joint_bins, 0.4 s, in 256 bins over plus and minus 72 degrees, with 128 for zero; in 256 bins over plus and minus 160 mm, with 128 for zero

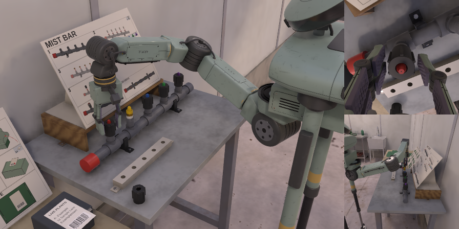R joints 17 109 -74 90 -70 105 -76, 662 262 120, 0 0 -100, -44 -90 0, 46. Torso joints 577. Base. Camera -69 1019 798, 47 -71 -53, -83 -55 0

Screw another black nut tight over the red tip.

128 128 128 128 128 128 128 64 128 128 128 128
